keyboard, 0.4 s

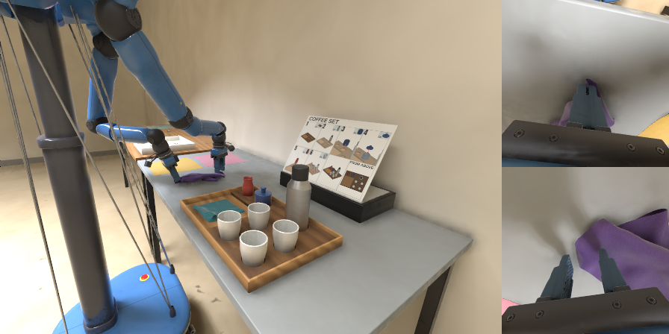R -164 402 1240, 0 100 0, -42 0 -91, 40. L -354 402 1088, 29 94 18, -54 0 84, 2. Base. Camera 1233, 1 30 96, 100 -2 0

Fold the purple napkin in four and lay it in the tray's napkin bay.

R> f17 L> z3
